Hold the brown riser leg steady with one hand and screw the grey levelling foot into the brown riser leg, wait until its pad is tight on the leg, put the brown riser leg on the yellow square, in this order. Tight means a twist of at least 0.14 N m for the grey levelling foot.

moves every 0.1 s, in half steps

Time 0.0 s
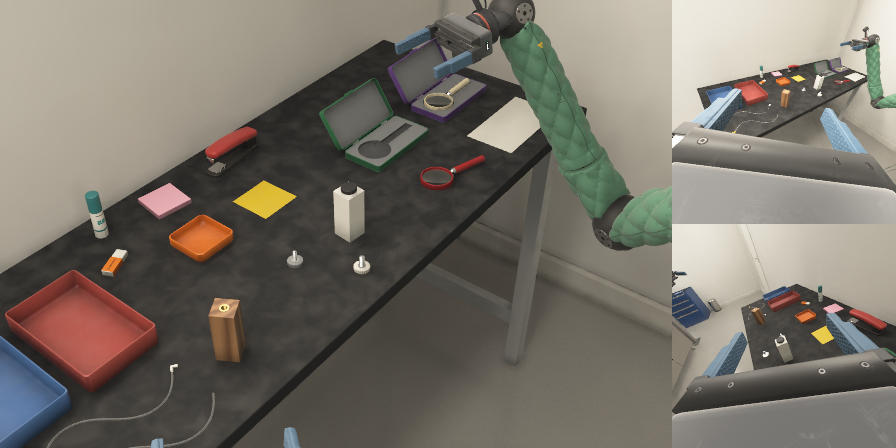C540 R534677581416516449449504586110e645772581 L474659365477518596597515520110e585722280

R504496498 L504498498
R504492498 L504494498
R504484498e496486500 L503484496e493488508
R503470496e497472499 L503470496e495474507
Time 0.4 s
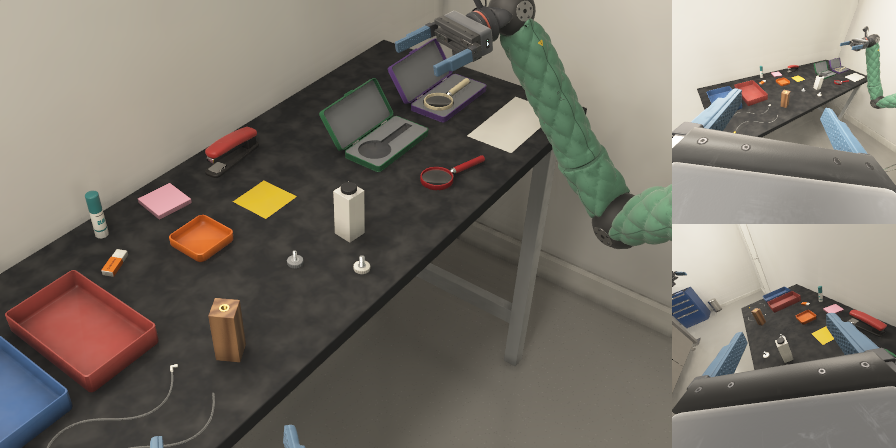C540 R534676581416516449449505586110e645771581 L474658365477518596597515520110e585721280

R503458496e497460499 L504458498e495462507
R504450498e495454504 L504450498e493456508
R502442499e493448508 L504444498e489452510
R502446499e494450505 L504448498e491454509
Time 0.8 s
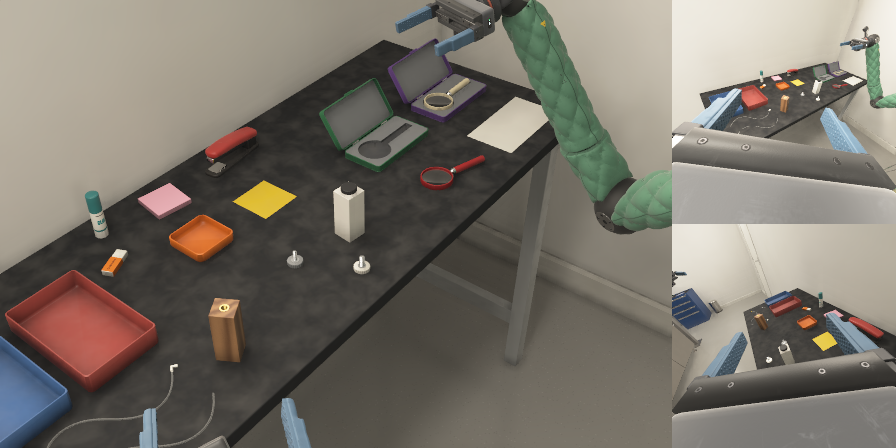C540 R534665581416516449449505586110e645762582 L474647365477518596597515520110e585712280

R504452498e496456500 L502454499e493458508
R504456498e497458499 L503456496e493458508
R503454496e498456501 L503454496e493458508
R503452496e498454501 L503452496e493456508
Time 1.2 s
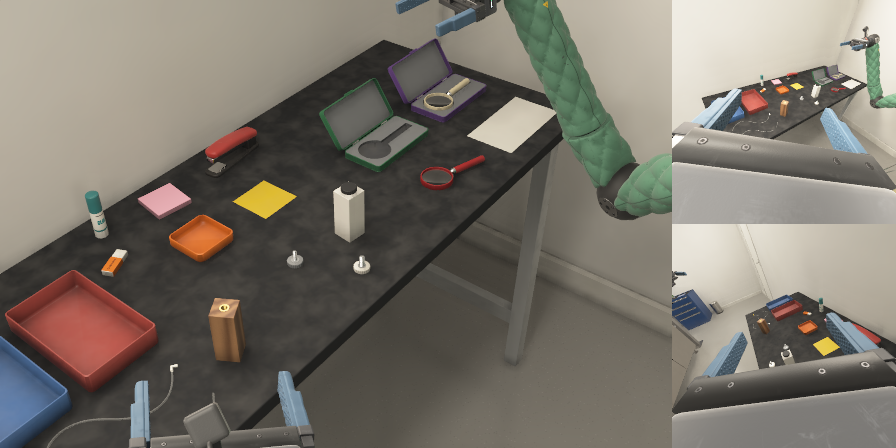C540 R534656581416516449449505586110e645752582 L474638365477518596597515520110e585703280

R504454498e497456499 L504454498e493458508
R504456498e496458500 L504456498e493460508
R502458499e497460499 L504458498e495462507
R502456499e497458499 L503458496e493460508
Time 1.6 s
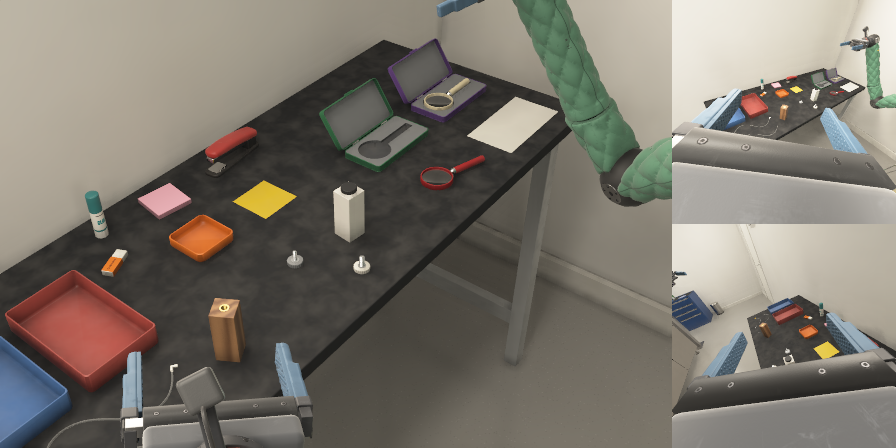C540 R534648581416516449449505586110e645744582 L474630365477518596597515520110e585694280

R504452498e496454500 L503454496e493456508
R504450498e496454500 L504452498e493456508
R504454498e497456499 L504456498e493458508
R503460496e500460496 L504460498e495460509
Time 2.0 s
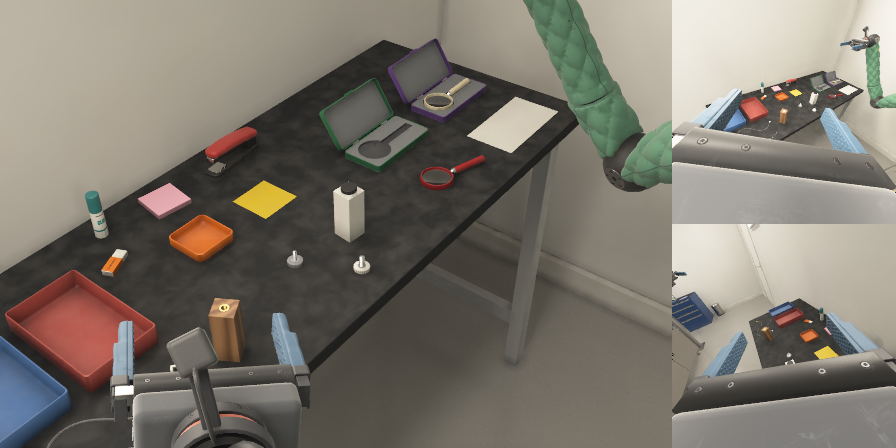C540 R534638581416516449449505586110e645735582 L474620365477518596597515520110e585685280

R503472496e501468493 L504472498e497470508
R504484498 L504486498e494486510
Le493498508
hold
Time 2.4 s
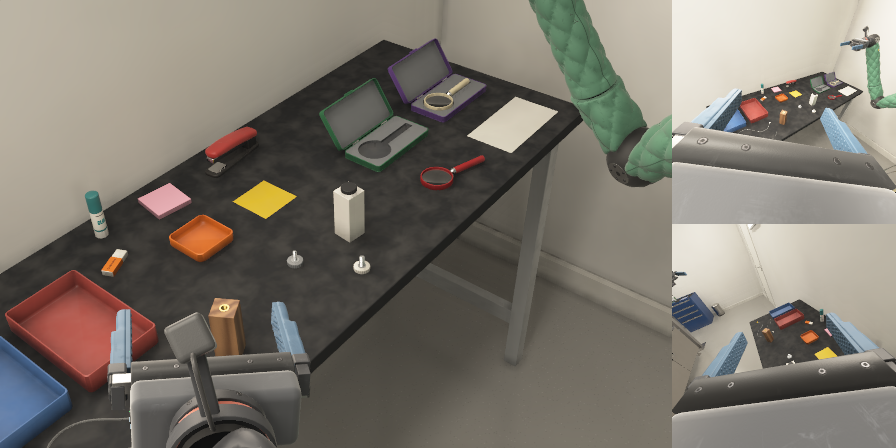C540 R534636581416516449449505586110e646731581 L474618365477518596597515520110e585681280

hold
hold
R493512486501504497500
R481530471502510495500
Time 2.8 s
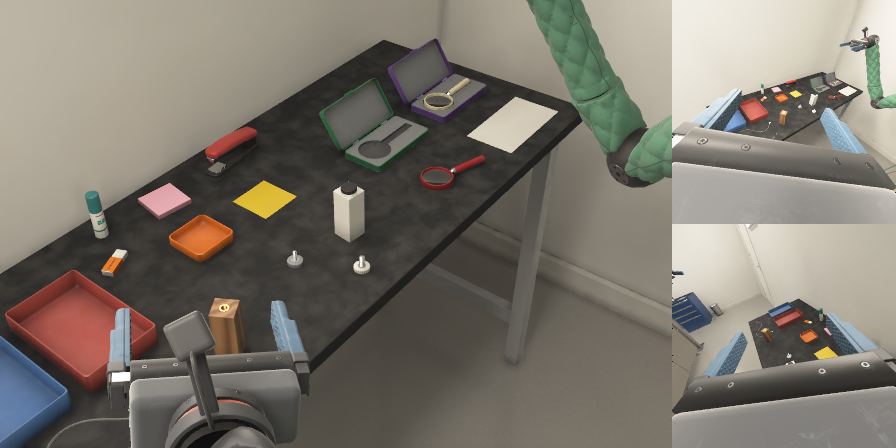C540 R532638579415517450451505587110e646731580 L474618365477518596597515520110e585681280

R465552457502516490500
R457564448503520488460
R451576441502524486460
R453574441502524486460e503522474
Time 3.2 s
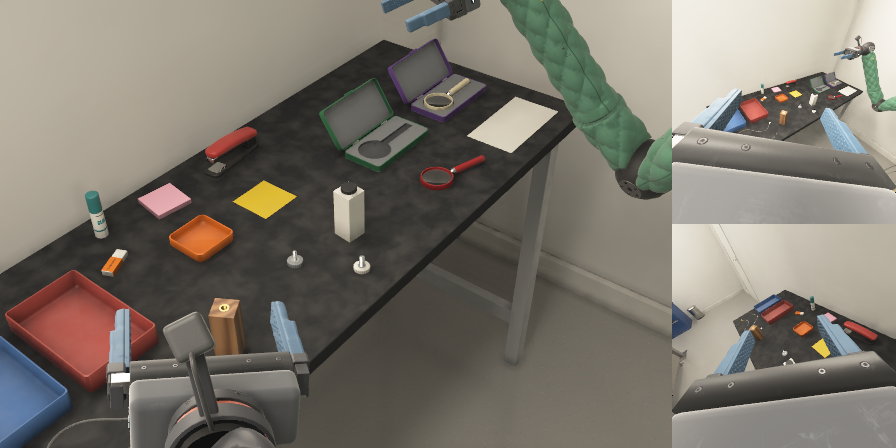C540 R522653569410526464465508593077e650736577 L474618365477518596597515520110e585681280

R453574441502522486460e494520474 L503496496
R453574441502522486467e488518475
R456574441502522486500e483518475
R453576441504524485500e474520470
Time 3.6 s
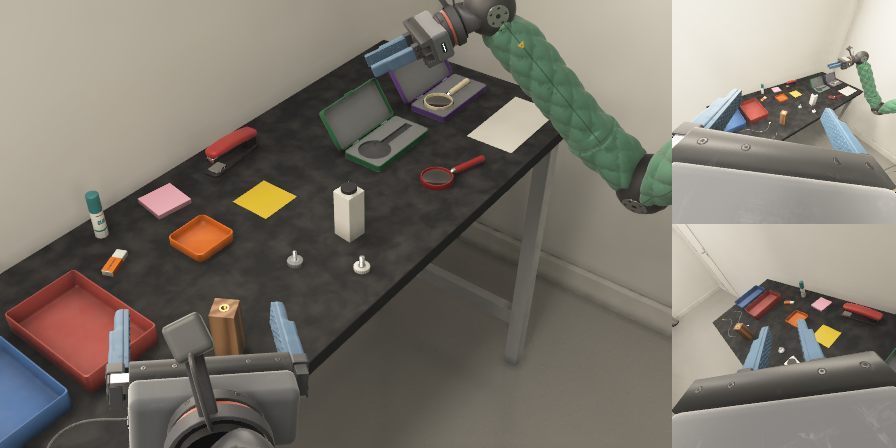C540 R513667558409535477479510597036e649740571 L474618365477518596597515520110e585680280

R453574441504524485500e466520463 L504496498
R455574440502524486500e461522457
R456572441502522486500e457524452
R457574443502522486500
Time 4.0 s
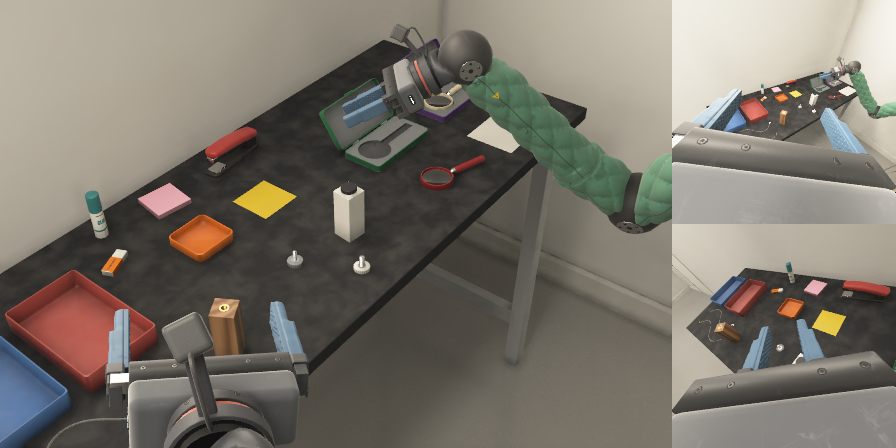C540 R502684546411545493497510600036e643745563 L474618365477518596597515520110e585680280

R457572443502522486500
R459568444502522486500
R466554454503518488500
R477538467503512492500
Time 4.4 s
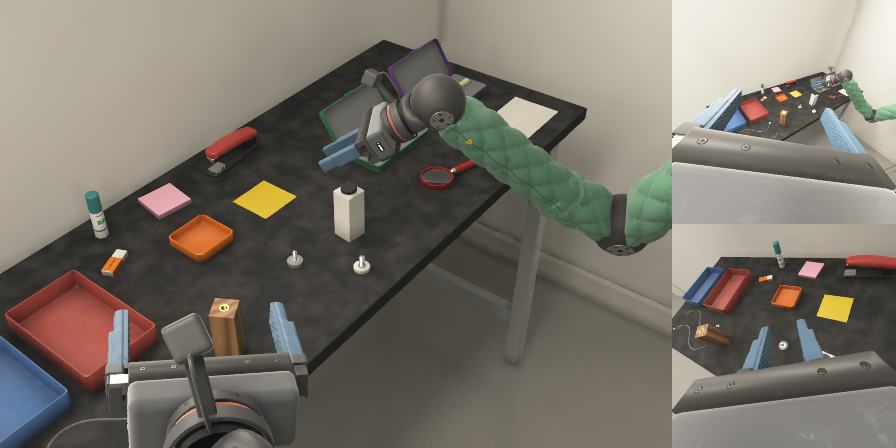C540 R492700535416554508514507599036e634750552 L474618364477518596597515520110e585680280

R483530475502510495500e477498489
R484526477500510496500e481468543
R485526478499508494500e482428600
R484532481501508493500e478398629
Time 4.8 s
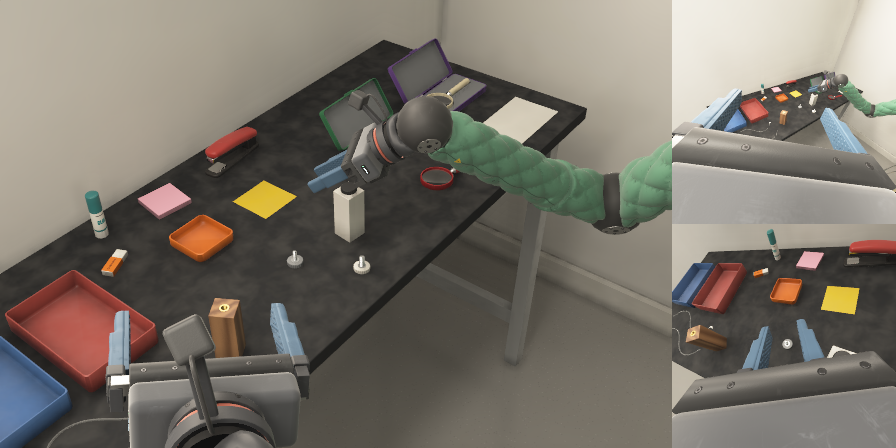C540 R488706530419557514521506598036e632744561 L474618364477518596597515520110e585680280

R483536484501510493500e469386622
R485536483499510494500e460392595
R484536481501510493500e451400573
R482550482500512491500e441400558 L503498496
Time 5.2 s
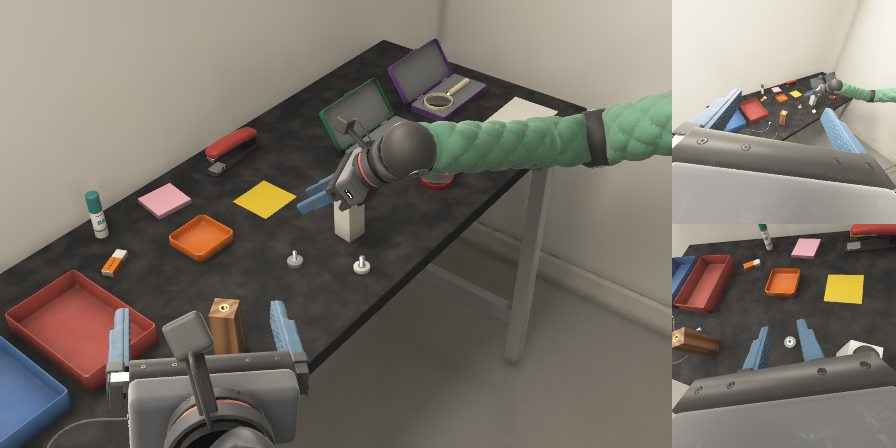C540 R484715526423561521529504596036e626721583 L474618365477518596597515520110e585680280

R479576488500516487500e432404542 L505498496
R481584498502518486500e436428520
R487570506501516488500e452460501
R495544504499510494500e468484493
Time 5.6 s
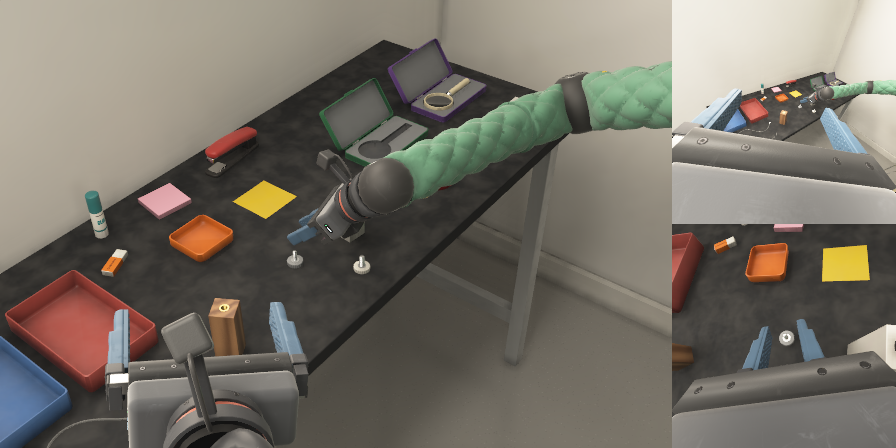C540 R480730526431566530540500592036e616705590 L474618365477518596597515520110e585680280

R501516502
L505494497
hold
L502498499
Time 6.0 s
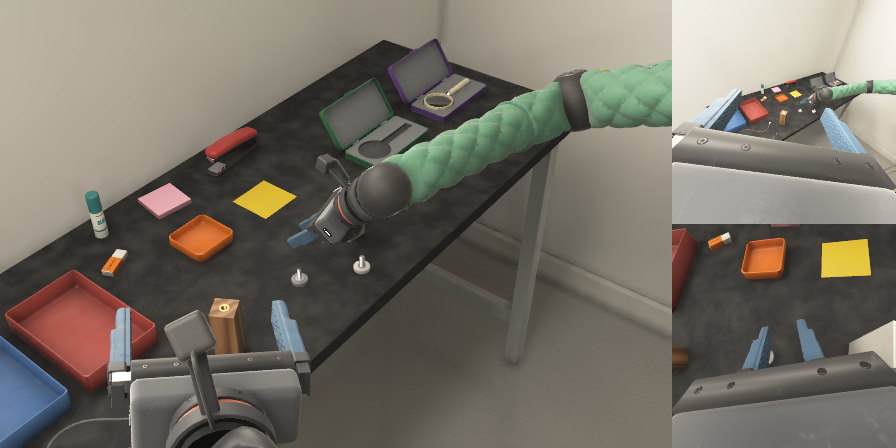C540 R480733526432567531542500591036e615704590 L474618365477518596597515520110e585680280

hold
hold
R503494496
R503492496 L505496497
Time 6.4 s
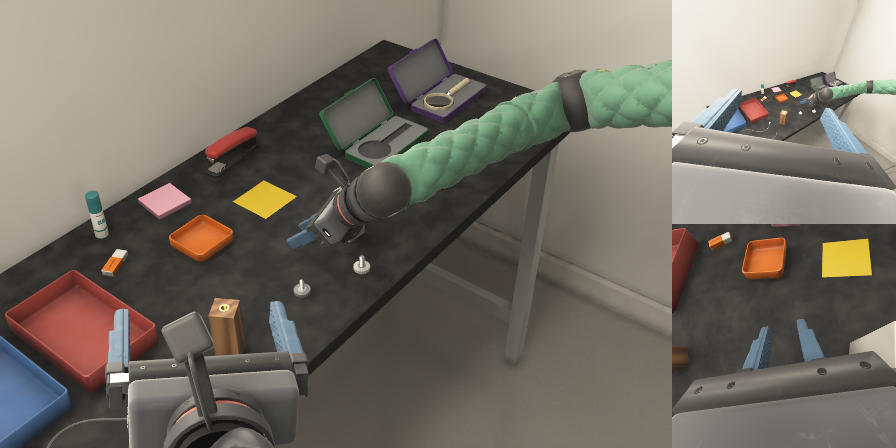C540 R480733526432567531542500591036e615704590 L474618365477518596597515520110e585681280

hold
hold
hold
R507498488502494499500
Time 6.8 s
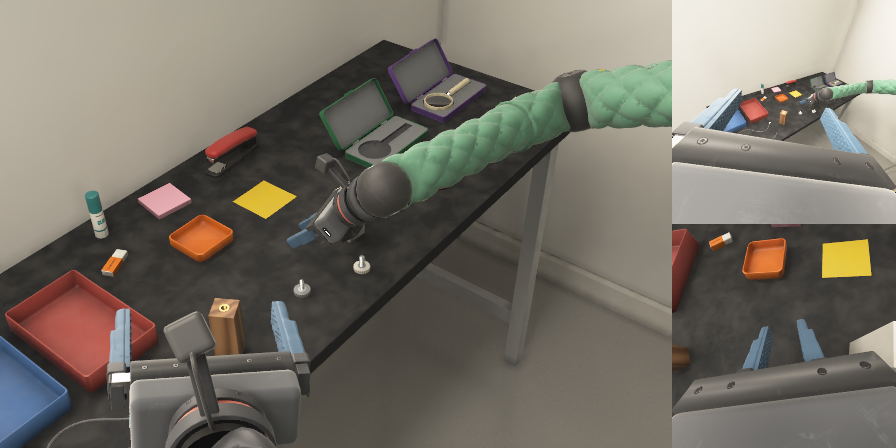C540 R480732526432567530541500591036e614704590 L474618365477518596597515520110e585681280

R514498473500486500500
R522498458500478500500
R525500447501472502500
R527502442501468502500
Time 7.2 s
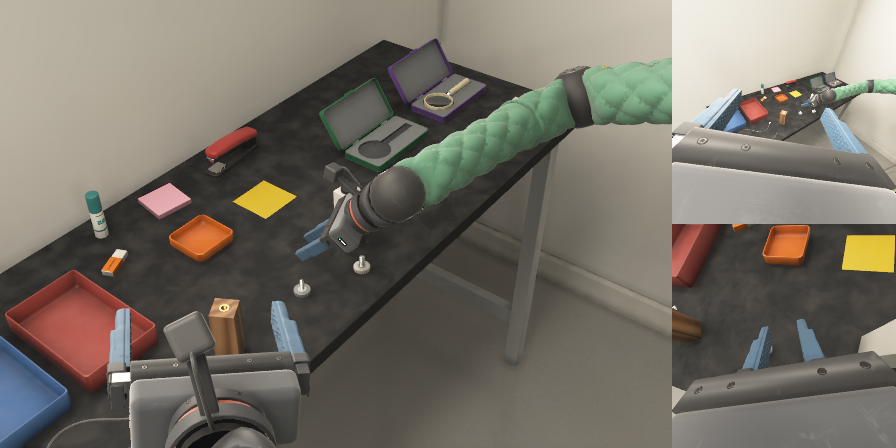C540 R484733517428567519525500597036e616703592 L474618365477518596597515520110e585681280

R529502441501468502500
R524500453500474500500
R516500465500480500500
R508498480
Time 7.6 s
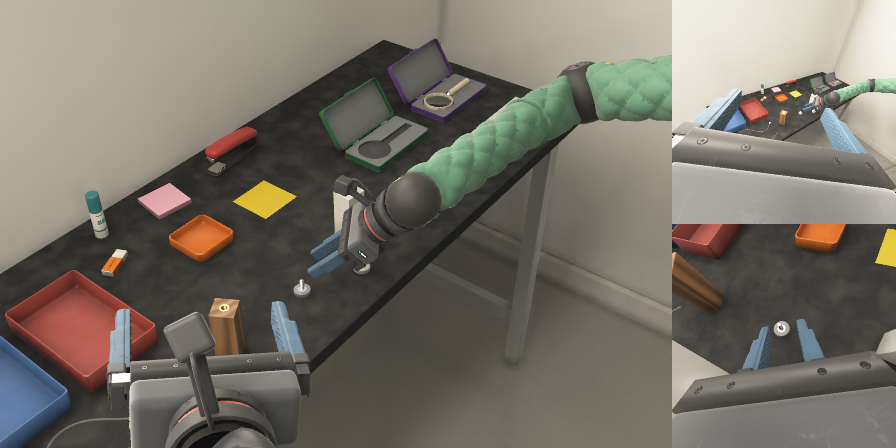C540 R488734508426566507508499600036e618702593 L474618365477518596597515520110e585681280

R505496493498496501500
hold
hold
R494506496
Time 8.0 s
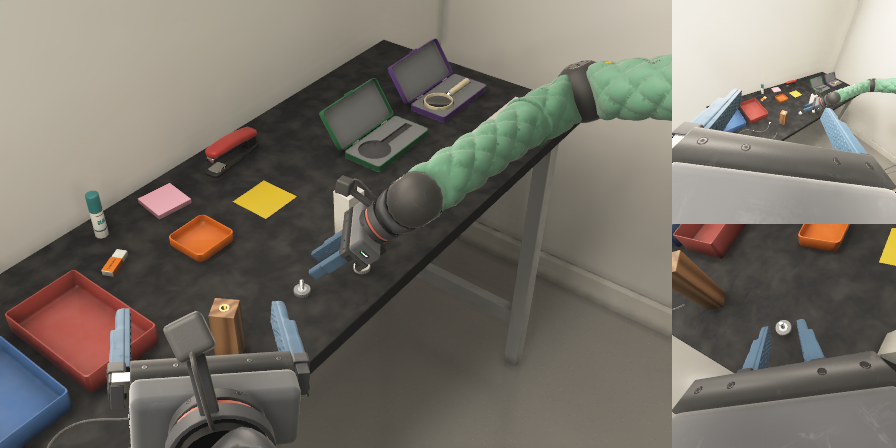C540 R488734508425566505507500600036e619701594 L474618365477518596597515520110e585681280

R485516496
R479526494e480518477
R479528497e480518477
R482522495
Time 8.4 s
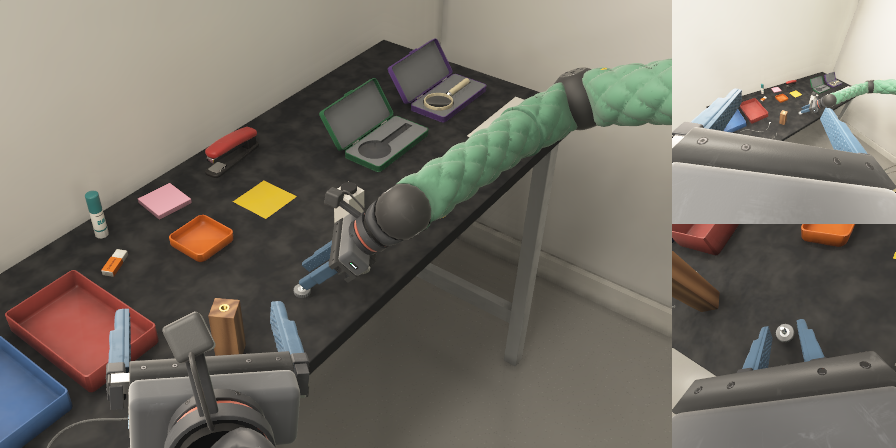C540 R483740507425566505507500600036e617704591 L474618365477518596597515520110e585680280

R487518495500498500500
R489510496
R493506499 L504496498
hold
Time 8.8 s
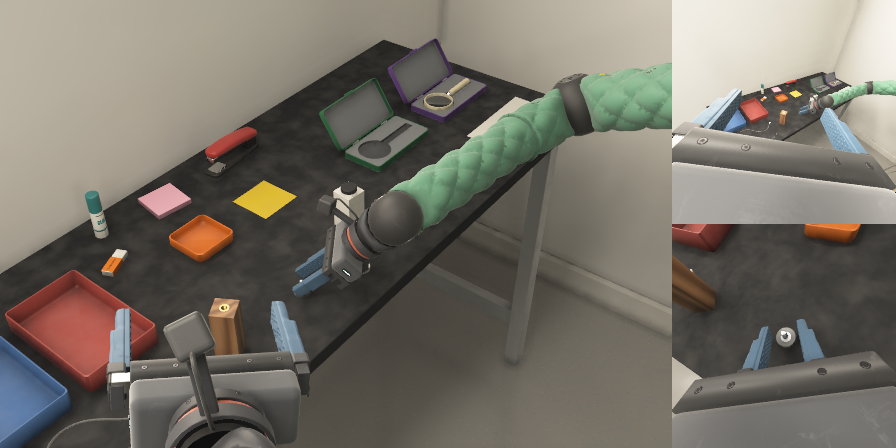C540 R480742507425566505507500600036e616706589 L474618365477518596597515520110e585680280

hold
R504498498501500502464
hold
hold
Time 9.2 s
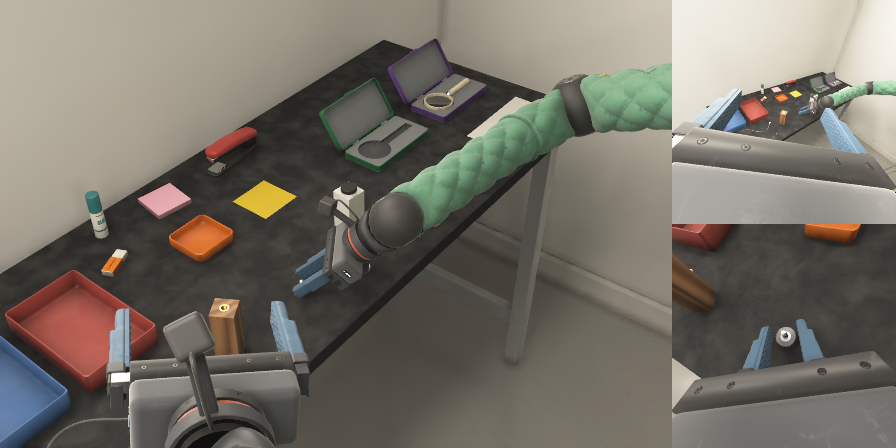C540 R481743507425566505507500600024e616706589 L474618365477518596597515520110e585680280

hold
hold
R502496499
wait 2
R502474499 L502500513
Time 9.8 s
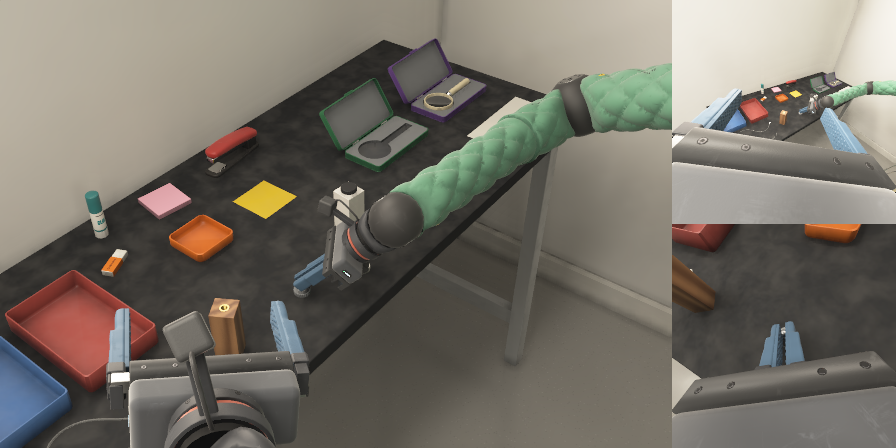C540 R481742507425566505507500600007e616706589 L474618365477518596597515520110e585680280

R502452499 L502504530498502501500
R499436498491500500500 L501508553496504502500
R496430497481498503500 L500510569495504503460
R496434495473496504500 L500510578495504503460
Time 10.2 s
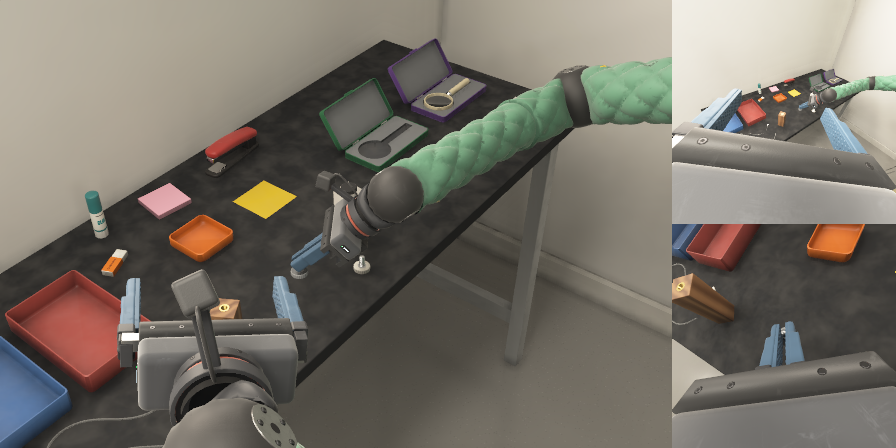C540 R480731506425566501506506600006e615702591 L474620375479520596597516518110e582681284

R496444495467496505500 L501510575495504503460
R496448495462496505500e511488513 L500512578496504500460
R496448495462496505500e510488511 L500510573496504500472
R495446494463496507500e508492507 L500510573495504503500
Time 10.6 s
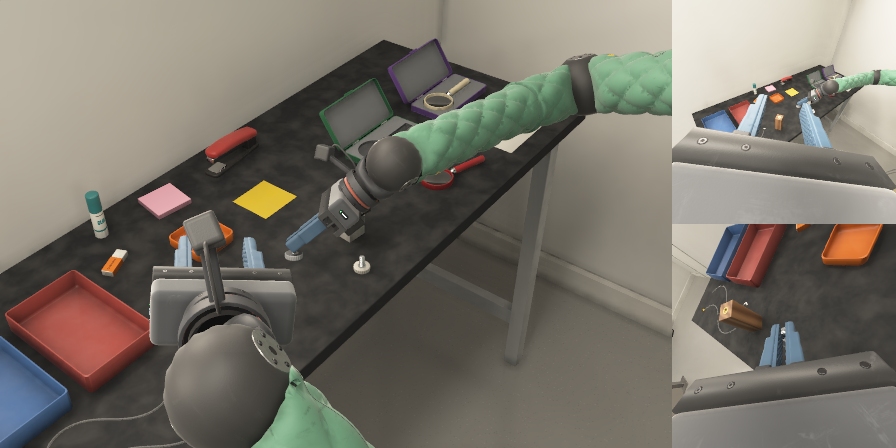C540 R478719505422559480502535594006e619698595 L473623394482524596597518514047e577681292

R495446494463496507500 L499510572495504503500
R495446494463496507500 L500512573495506503500
R496446495463496507500 L501512575496506502500
R496446495463496507500 L499512576496504502500
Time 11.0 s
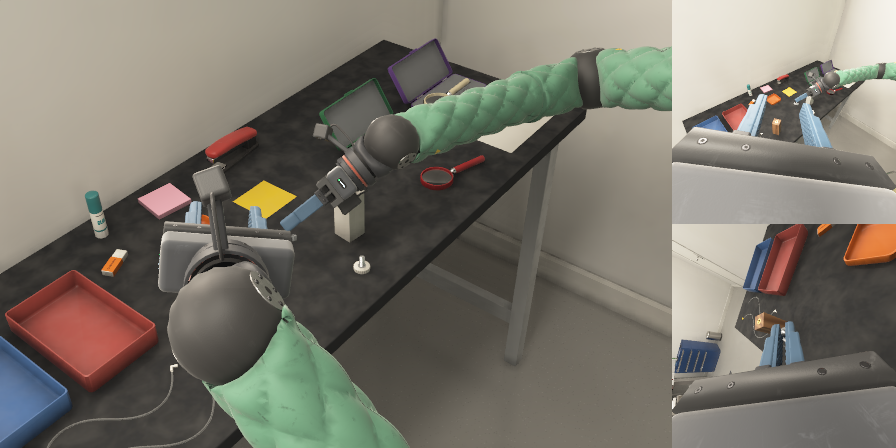C540 R477709505420548463498558581007e623697598 L473627410486527595598520509047e571681300

R496446495465496506500 L499510572494504501500
R496446495465496506500e496496502 L501508571494504501500e469488546
R496442495463496507500 L500512573495504503500e470490548
R496444495463496507500 L500512573496504502500
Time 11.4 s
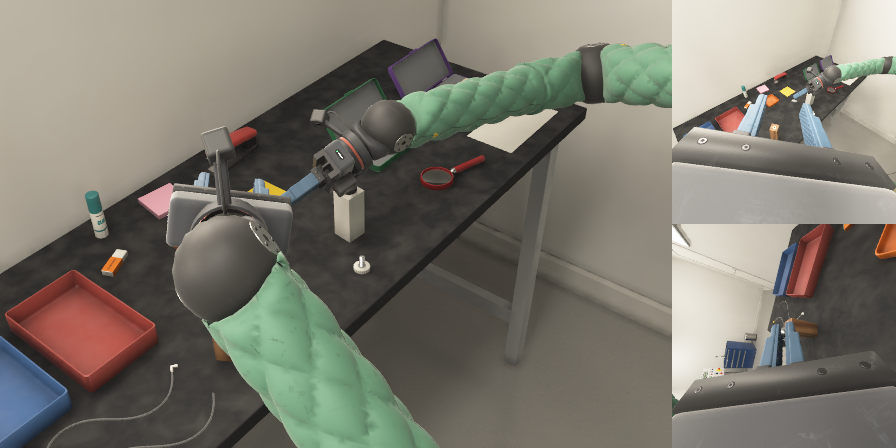C540 R475698504419533450492577563007e625695600 L473630426488531594598521505047e566679308

R496444495465494506500 L500510573496504502500
R496444497465494506500 L500510573495504503500
R496444497462496505500 L499512576495504503500
R496444497462496505500 L499510572495504503500
